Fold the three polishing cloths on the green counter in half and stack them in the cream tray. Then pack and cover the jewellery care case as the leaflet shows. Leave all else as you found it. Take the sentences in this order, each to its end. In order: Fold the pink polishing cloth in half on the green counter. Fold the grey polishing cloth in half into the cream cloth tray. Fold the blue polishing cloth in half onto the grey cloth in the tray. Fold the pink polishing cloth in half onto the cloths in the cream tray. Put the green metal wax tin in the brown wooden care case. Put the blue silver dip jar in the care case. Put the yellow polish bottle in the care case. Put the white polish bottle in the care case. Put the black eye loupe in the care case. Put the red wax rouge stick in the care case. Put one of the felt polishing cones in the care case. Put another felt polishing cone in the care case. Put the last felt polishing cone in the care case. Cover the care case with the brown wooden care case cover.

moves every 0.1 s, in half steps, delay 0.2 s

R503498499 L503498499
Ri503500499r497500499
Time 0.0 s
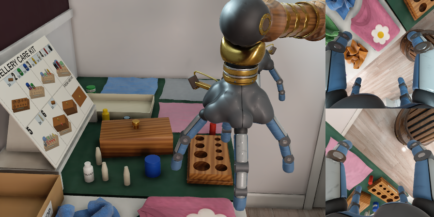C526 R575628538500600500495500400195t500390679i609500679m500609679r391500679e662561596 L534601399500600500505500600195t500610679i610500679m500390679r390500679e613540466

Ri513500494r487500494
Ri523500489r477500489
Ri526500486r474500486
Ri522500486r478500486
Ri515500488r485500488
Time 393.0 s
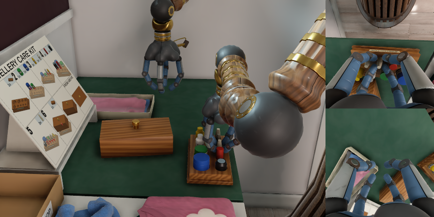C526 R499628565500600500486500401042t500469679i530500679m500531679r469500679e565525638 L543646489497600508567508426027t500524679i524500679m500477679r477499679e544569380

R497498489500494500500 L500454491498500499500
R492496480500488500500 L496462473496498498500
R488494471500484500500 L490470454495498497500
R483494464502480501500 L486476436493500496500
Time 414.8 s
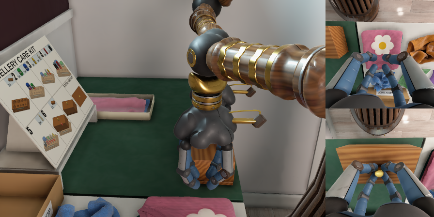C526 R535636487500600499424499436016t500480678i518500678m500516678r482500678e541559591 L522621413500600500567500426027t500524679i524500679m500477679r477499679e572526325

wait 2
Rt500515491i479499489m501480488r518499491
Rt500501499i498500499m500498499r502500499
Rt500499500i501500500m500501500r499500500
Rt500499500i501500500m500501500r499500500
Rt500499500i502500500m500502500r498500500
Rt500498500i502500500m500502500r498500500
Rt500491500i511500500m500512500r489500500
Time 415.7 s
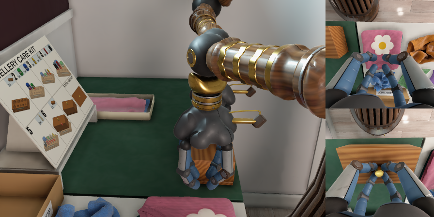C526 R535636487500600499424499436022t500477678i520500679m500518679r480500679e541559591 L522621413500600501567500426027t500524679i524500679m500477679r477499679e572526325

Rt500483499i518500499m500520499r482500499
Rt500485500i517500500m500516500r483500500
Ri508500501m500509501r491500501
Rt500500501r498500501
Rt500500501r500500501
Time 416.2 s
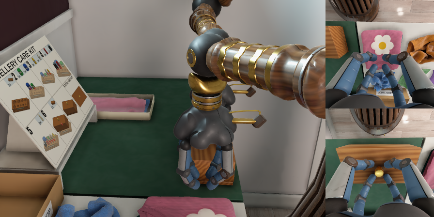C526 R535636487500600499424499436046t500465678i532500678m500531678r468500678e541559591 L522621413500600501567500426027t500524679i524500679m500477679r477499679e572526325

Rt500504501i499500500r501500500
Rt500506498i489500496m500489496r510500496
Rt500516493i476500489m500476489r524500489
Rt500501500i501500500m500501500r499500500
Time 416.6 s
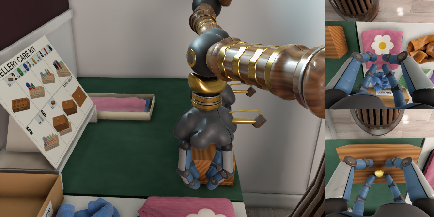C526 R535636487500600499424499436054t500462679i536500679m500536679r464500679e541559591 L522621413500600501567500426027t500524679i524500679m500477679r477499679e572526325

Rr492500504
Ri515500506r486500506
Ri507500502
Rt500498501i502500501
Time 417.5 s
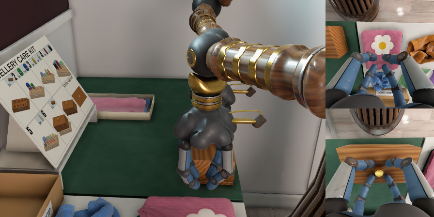C526 R535636487500600499424499436053t500463679i537500679m500536678r463500679e541559591 L522621413500600501567500426027t500524679i524500679m500477679r477499679e572526325

R503446504i503500500
R503442511t500501500
R504444527502498501500
R506448550
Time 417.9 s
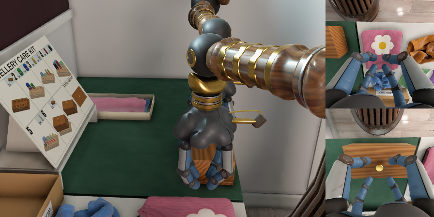C526 R535628487499600499423499436074t500452678i547500679m500546678r453500679e540557592 L522621413500600501567500426027t500524679i524500679m500477679r477499679e572526325

R508454567501498498500e512462560
R508462576501498498500
R507468578
R504474574501498498500
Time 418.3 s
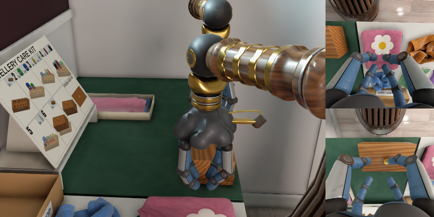C526 R535616497499600499424499435074t500453679i547500679m500547678r452500679e541551601 L522621413500600501567500426027t500524679i524500679m500477679r477499679e572527325

R504478570
R506480571502498501500
R506482575502498501500
R506486575
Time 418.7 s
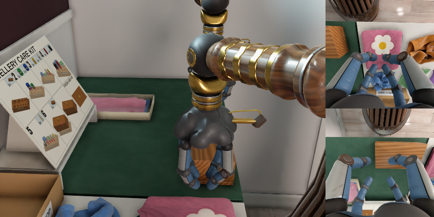C526 R536610513500600499425499434074t500453679i547500679m500547678r452500679e549544616 L522621413500600501567500426027t500524679i524500679m500477679r477499679e572526325

R505488573e549458557
R505492568
R504494554
R504498536
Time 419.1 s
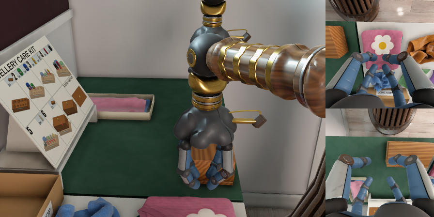C526 R537607529499600500426499433074t500453679i547500679m500547678r452500679e561535631 L522621413500600501567500426027t500524679i524500679m500477679r477499679e572526325

R503498520
R501498507
hold
R502500501
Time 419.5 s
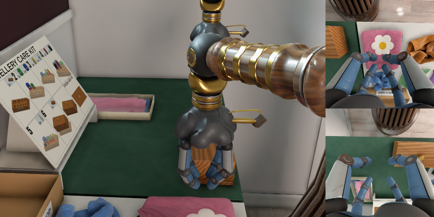C526 R538606537499600500426499433074t500453679i547500679m500547678r452500679e568531637 L522621413500600500567500426027t500524679i524500679m500477679r477499679e572526325

hold
hold
hold
hold
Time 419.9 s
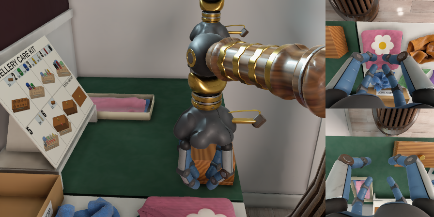C526 R537606538500600500426500433074t500453679i547500679m500547678r452500679e568531637 L522621413500600500567500426027t500524679i524500679m500477679r477499679e572526325

hold
hold
hold
hold
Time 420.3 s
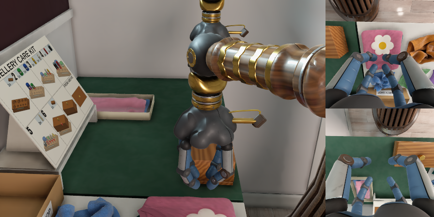C526 R537606538500600500426500433074t500453679i547500679m500547678r452500679e568531637 L522621413500600500567500426027t500524679i524500679m500477679r477499679e572526325

hold
hold
hold
hold
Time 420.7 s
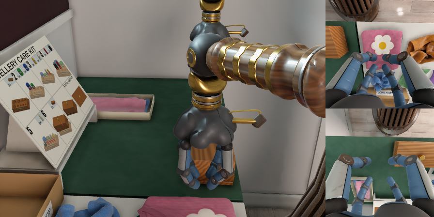C526 R537606538500600500426500433074t500453679i547500679m500547678r452500679e568531637 L522621413500600500567500426027t500524679i524500679m500477679r477499679e572526325

done
